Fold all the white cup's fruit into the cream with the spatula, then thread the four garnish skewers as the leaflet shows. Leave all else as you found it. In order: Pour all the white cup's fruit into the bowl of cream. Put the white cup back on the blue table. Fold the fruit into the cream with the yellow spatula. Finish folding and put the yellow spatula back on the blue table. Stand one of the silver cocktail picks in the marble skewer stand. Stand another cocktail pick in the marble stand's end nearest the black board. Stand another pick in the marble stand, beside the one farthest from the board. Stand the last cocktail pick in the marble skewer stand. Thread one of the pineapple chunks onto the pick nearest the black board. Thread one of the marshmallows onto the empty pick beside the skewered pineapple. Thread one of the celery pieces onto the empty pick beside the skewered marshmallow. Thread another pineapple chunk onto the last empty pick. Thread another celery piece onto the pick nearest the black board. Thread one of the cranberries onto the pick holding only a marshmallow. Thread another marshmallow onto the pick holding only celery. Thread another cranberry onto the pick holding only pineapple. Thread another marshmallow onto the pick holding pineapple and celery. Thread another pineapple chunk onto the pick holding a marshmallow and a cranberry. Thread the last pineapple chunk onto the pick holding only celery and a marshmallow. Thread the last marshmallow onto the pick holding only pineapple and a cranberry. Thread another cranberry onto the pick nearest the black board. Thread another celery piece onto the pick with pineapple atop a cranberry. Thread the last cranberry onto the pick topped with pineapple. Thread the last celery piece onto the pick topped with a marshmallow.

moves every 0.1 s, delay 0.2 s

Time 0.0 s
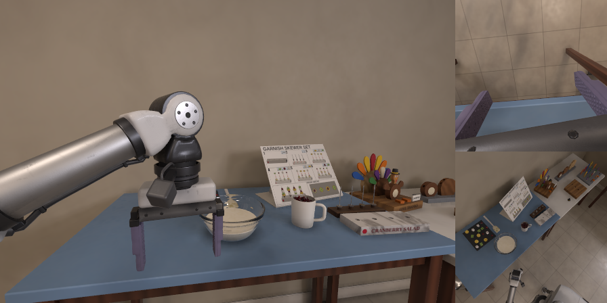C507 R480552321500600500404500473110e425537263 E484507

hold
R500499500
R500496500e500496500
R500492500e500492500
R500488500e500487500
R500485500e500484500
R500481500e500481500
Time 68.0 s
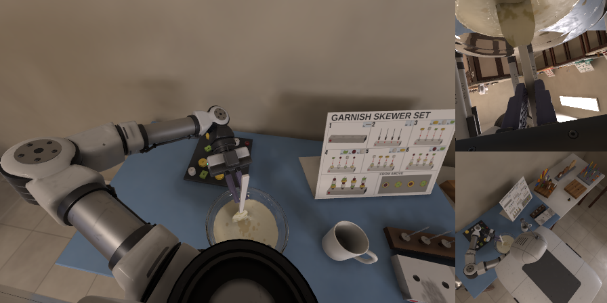C549 R508609299531542414594500534012e425561292 E510549

R526493479
R525498503
R516506525
R498504537
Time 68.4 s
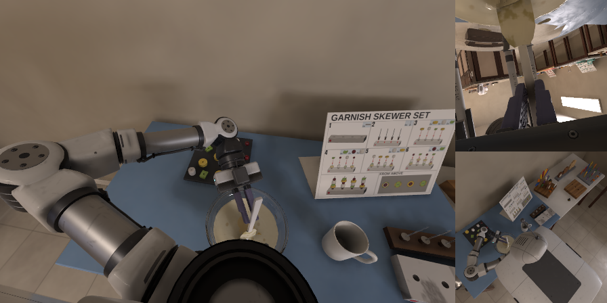C549 R517608294530542414594500533012e425560294 E510549

R483497537
R474495519
R474499497
R486503475
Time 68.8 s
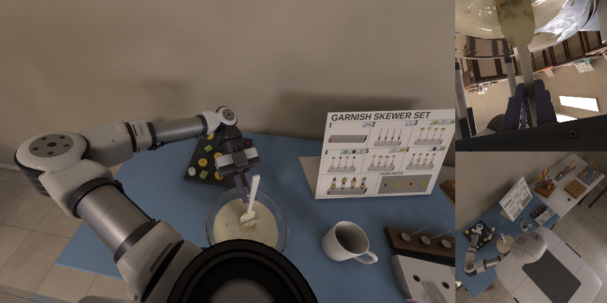C549 R511608305531541414594500534012e427561297 E510549

R501504462e488501479
R517499465e495500491
R525493476e503497504
R519493489e505497508
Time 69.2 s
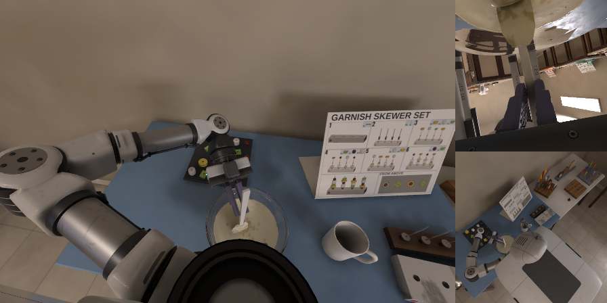C549 R512608292531542414594500534012e423561290 E510549

R508497497e501500503
hold
hold
hold
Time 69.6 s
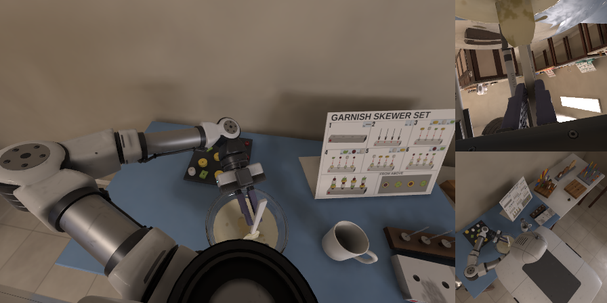C549 R516607290531542414594500534012e424560292 E510549

R505504515
R508508529501500500500
R497504538
R483498537
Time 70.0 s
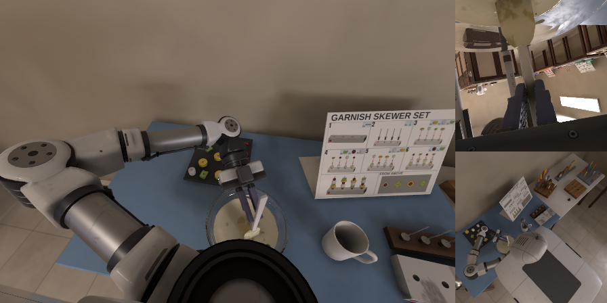C549 R517609298530542415594500534012e427562296 E510549

R474496519
R474499497
R486503475
R501504462
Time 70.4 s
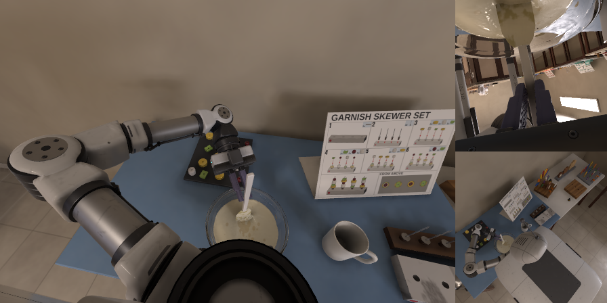C549 R508608303531543415594499534012e425561294 E510549

R517499465
R526494479
R525498503
R516505525
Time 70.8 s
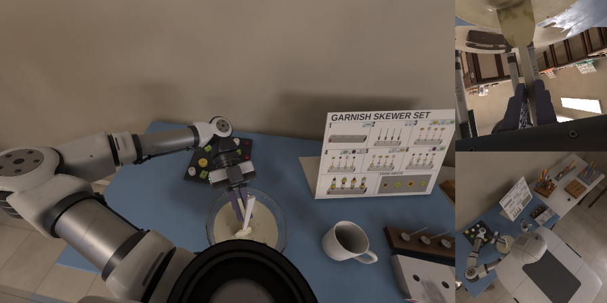C549 R514608291530543415594500533012e424560291 E510549

R498503538
R483497537
R474496519
R474499497
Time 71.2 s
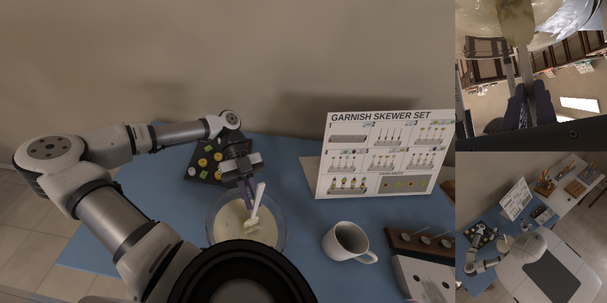C549 R514608304531542415594500534012e428562298 E510549

R486503475
R501504462
R517499465
R526494479
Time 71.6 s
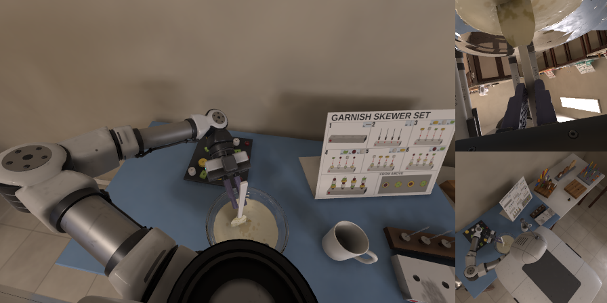C549 R508609296531543415594500534012e423561290 E510549

R525498503
R516505525
R498503538
R482497537
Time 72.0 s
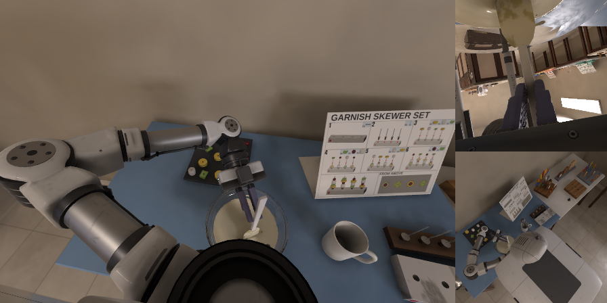C549 R517609298530542415594500533012e427562296 E510549

R474496519
R474499498
R486503476
R501504462
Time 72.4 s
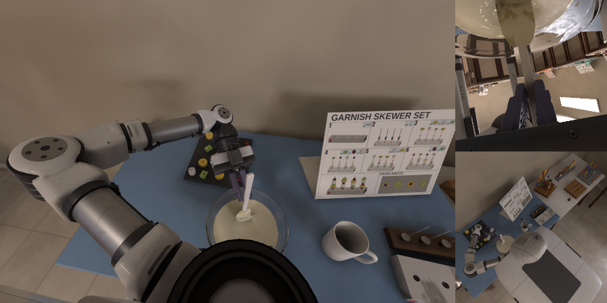C549 R508608304531542415594499534012e426561294 E510549

R517499464
R526494478
R525498503
R516505526
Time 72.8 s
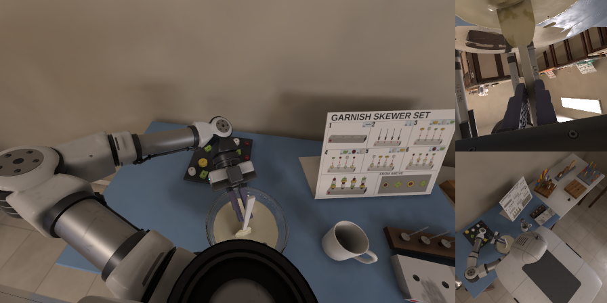C549 R515608291530543415594500533012e424560291 E510549

R498503538
R483497537
R474496519
R474499498
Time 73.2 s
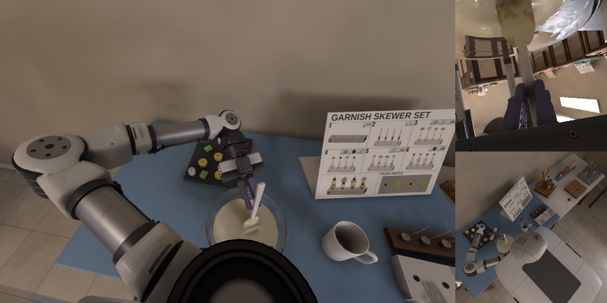C549 R513608305531542415594500534012e428562298 E510549

R486503475
R501504462
R517499465
R526493479
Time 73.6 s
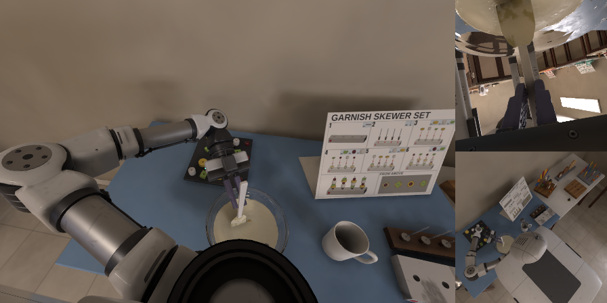C549 R508609296531543415594500534012e423561290 E510549

R525498503
R516505525
R498503537
R483498537
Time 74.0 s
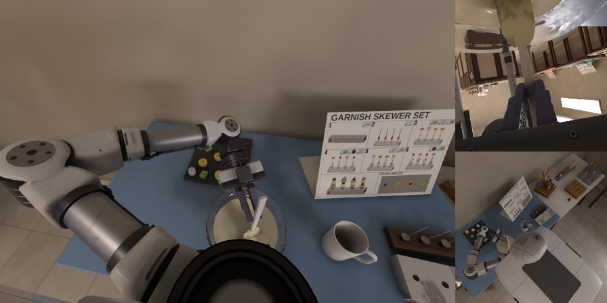C549 R517609298530542415594500533012e427561296 E510549

R474496520
R474499498
R486503475
R501504461
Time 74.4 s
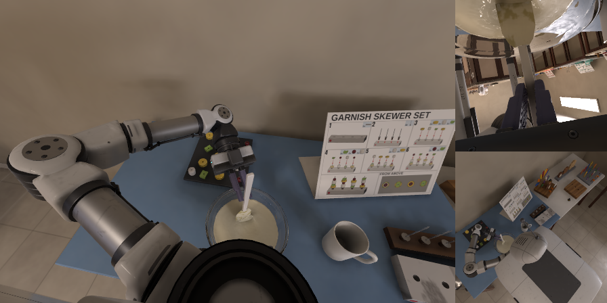C549 R508608304531542415594499534012e426561294 E510549

R517499465
R526494479
R525498503
R516505525
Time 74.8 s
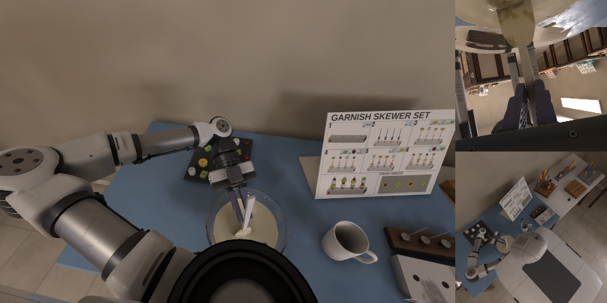C549 R515608291530543415594500533012e424560291 E510549

R498503538
R483497537
R474496519
R474499498
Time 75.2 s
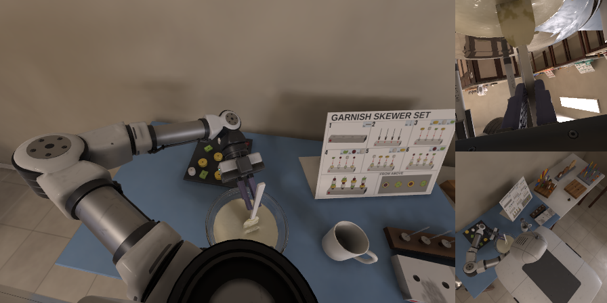C549 R513608305531542415594500534012e428562298 E510549

R486503476
R501504462
R517499464
R526493478
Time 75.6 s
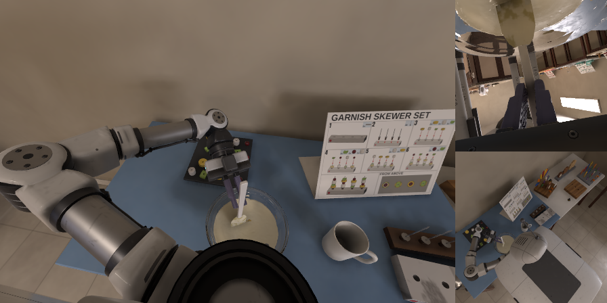C549 R508609296531543415594500534012e423561290 E510549

R525498503
R515505526
R498503538
R483498537
